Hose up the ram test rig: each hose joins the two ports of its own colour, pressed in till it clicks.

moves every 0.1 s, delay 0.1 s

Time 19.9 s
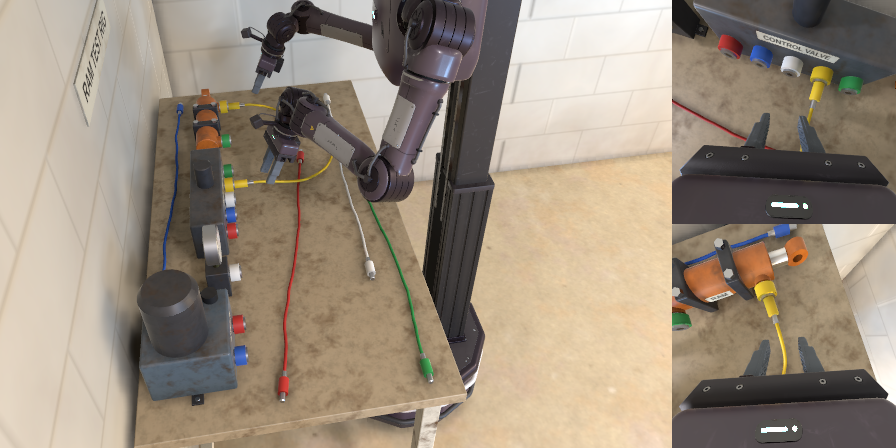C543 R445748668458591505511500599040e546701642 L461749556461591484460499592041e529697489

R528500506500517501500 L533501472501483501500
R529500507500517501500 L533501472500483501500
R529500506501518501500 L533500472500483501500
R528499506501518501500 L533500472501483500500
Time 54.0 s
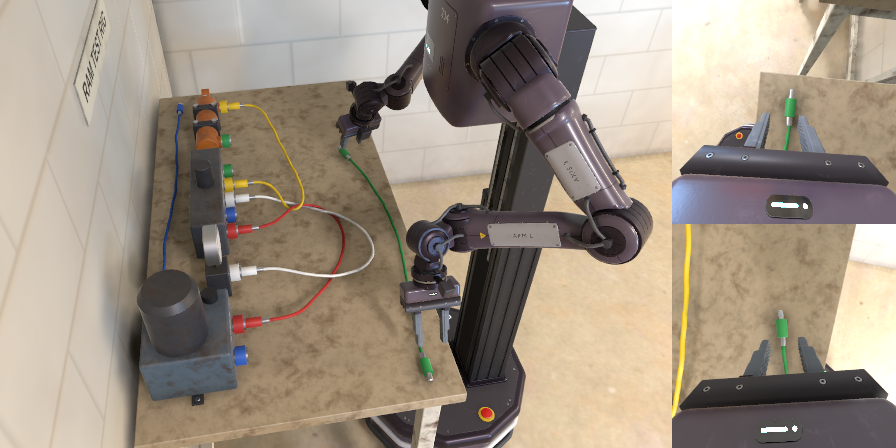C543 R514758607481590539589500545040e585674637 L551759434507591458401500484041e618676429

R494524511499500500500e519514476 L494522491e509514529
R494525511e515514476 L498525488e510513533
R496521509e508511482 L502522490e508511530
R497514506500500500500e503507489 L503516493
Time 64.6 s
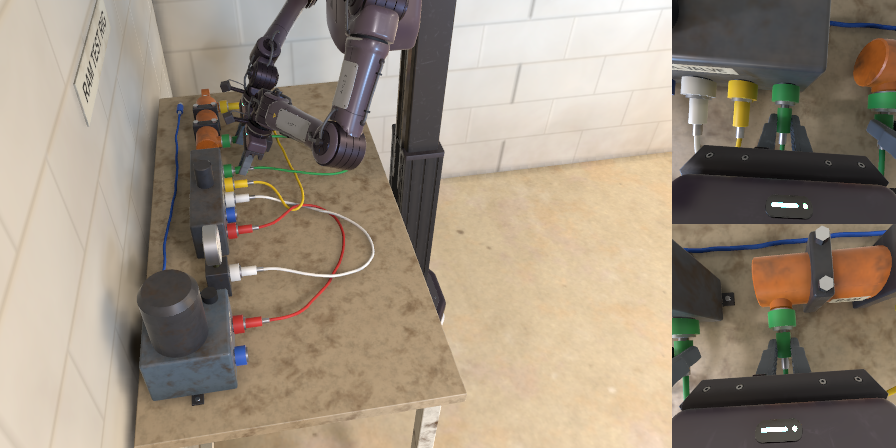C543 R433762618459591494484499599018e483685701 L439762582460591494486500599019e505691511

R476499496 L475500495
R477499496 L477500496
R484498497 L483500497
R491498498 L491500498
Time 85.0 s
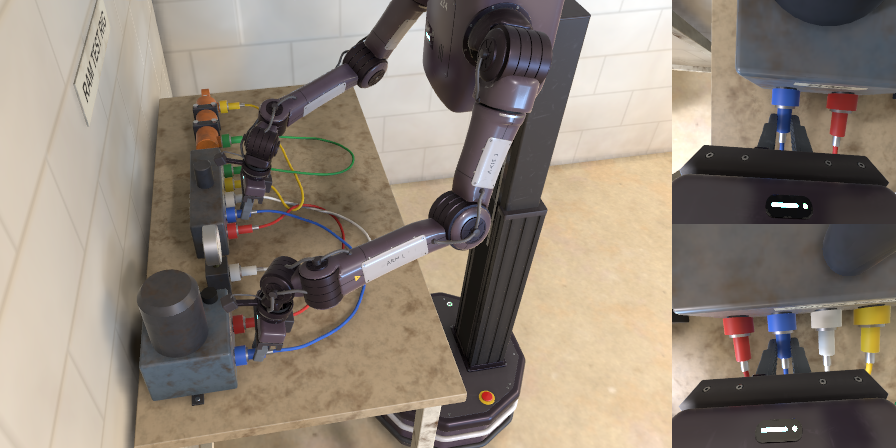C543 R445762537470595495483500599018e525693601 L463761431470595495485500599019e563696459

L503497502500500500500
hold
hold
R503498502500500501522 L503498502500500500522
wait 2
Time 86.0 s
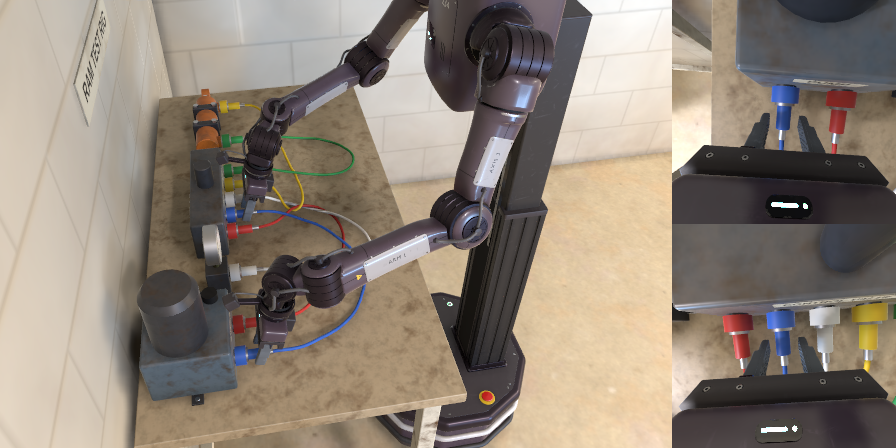C543 R446762538470595495483500599040e525693601 L464761432470595495485500599041e563696459

R505487501 L506486501
R510477502 L512476502499500501500
R516468503 L517467504499500503500
R523465504 L521464505499500506500
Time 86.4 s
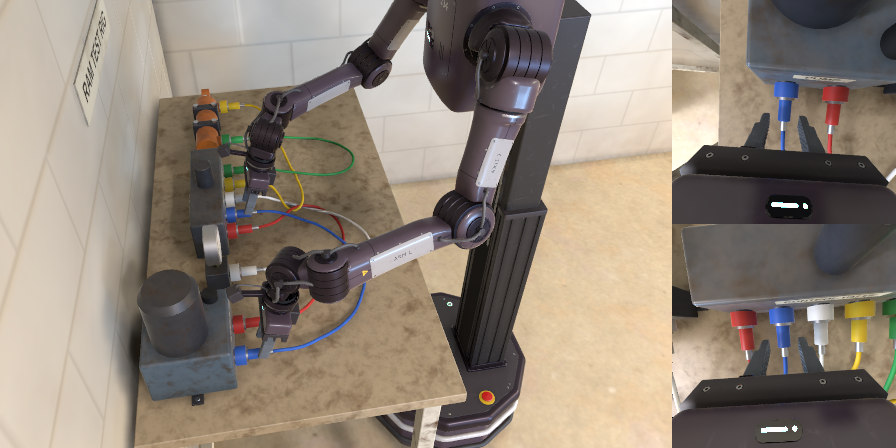C543 R449755538470595495483500599040e527694602 L466754432469595495485501599041e565698461

R530468505 L528468506499500510500
R532475506 L530475506498500512500
R528483505 L525483505498500511500
R520489504 L517489503499500508500
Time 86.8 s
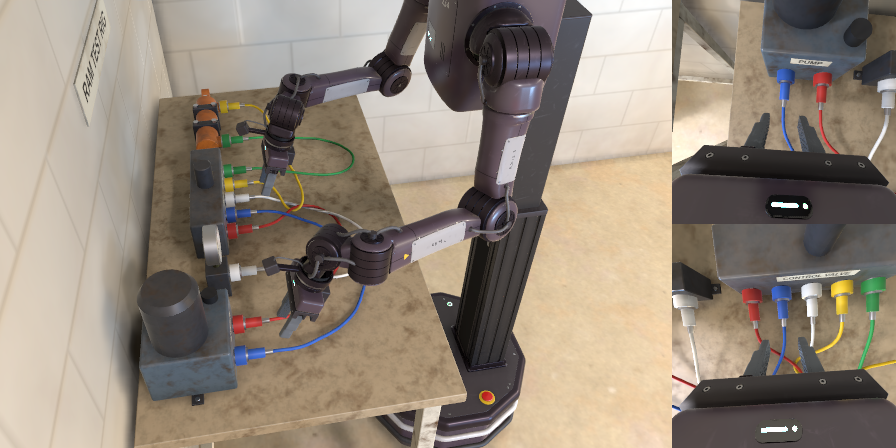C543 R461742540469595495483500599040e539700601 L478741434455589492485501599041e577702470

R509495502 L508495502
hold
R500501501
hold
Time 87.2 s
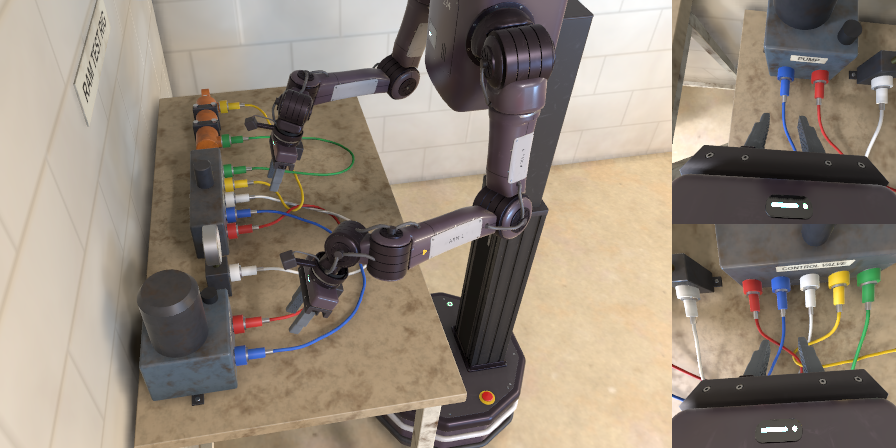C543 R464740540469595495483500599040e544701599 L481739434451587492485500599041e585702472

hold
hold
hold
hold
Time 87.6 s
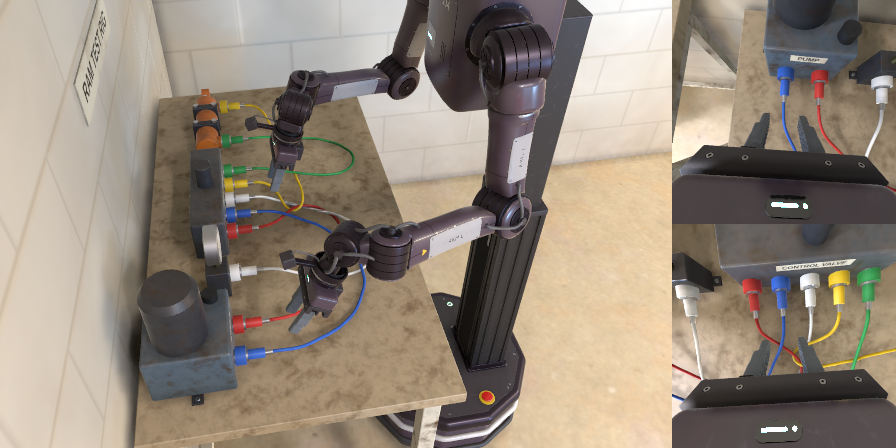C543 R465740540469595495483500599040e545701599 L481739434451587492485500599041e585702472

hold
hold
hold
hold
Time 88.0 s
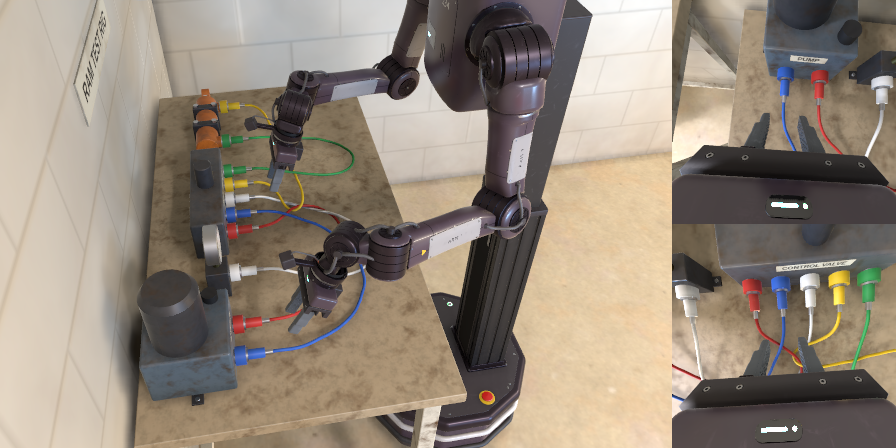C543 R465740540470595495483500599040e544701599 L481739434451587492485500599041e585702472

L501499501
hold
hold
hold
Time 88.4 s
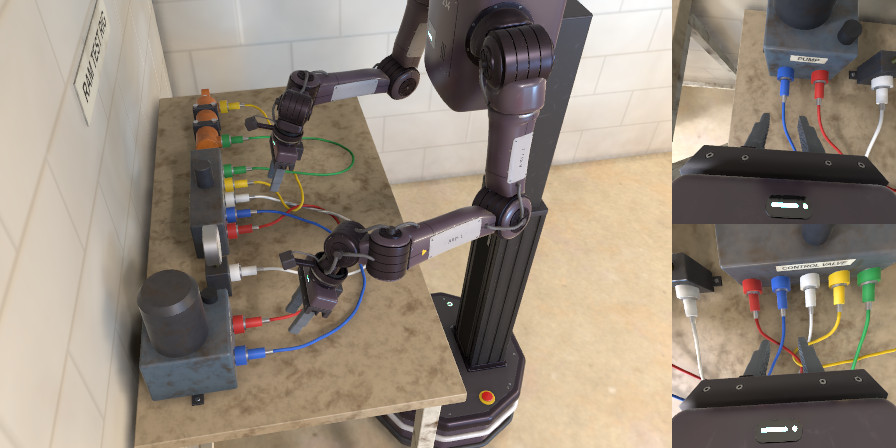C543 R465740540470595495483500599040e544701599 L481739434451587492485500599041e585702472

done
